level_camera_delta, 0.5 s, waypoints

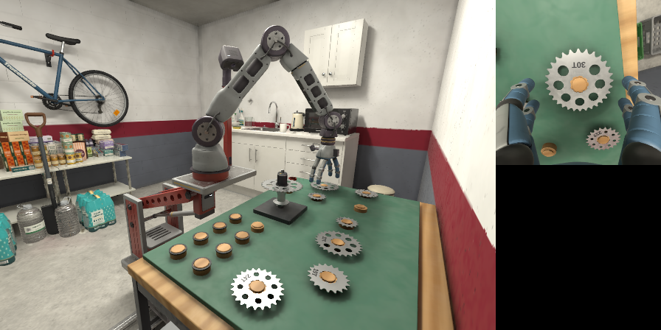R 348 292 955, 1 100 0, 79 -1 61, 126, tips 18 -71 147, 18 71 147, -18 71 147, -18 -71 147. Camera 359, 0 24 97, 100 -1 0

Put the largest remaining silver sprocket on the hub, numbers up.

R501536501i500500500m500499500r500501500
